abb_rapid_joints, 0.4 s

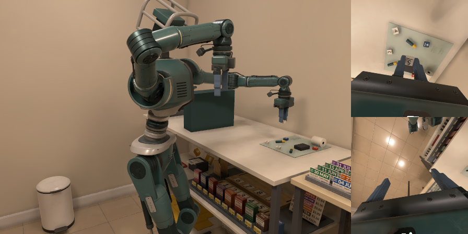R joints 147 55 -116 115 -53 98 -124, 343 -237 397, 0 0 -100, 0 100 0, 110. L joints 72 50 -68 68 76 -93 -22, 553 396 144, 2 0 -100, 60 80 1, 22. Torso joints 470. Base. Camera 562 -1266 562, -35 90 -24, 93 36 -2
T_ROB_R: MoveAbsJ [147.0,54.8,-116.0,115.4,-52.8,97.7,-124.4], vmax, fine, tool0;
T_ROB_R: g_MoveTo 110.0;
T_ROB_L: MoveAbsJ [72.4,50.2,-67.7,67.6,76.4,-92.7,-22.0], vmax, fine, tool0;
T_ROB_L: g_MoveTo 21.8;
Set_torso [470.2];
Set_base [0.0,0.0,0.0];

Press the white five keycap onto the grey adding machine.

T_ROB_L: MoveAbsJ [74.7,65.2,-62.2,82.4,82.0,-102.5,-10.6], vmax, fine, tool0;
T_ROB_L: g_MoveTo 11.9;
